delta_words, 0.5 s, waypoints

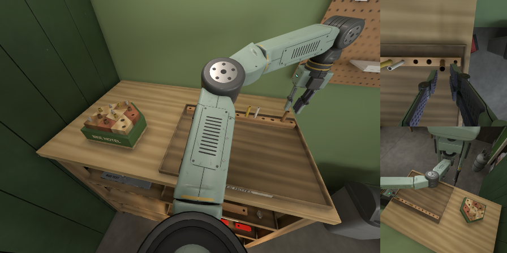R 399 336 449, 0 100 -1, 98 -1 -22, 24. Base. Head 2 45. Camera 451, 0 70 71, 100 0 0

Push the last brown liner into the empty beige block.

R left 3 down 22 near 1 tipaway 0 B500500500
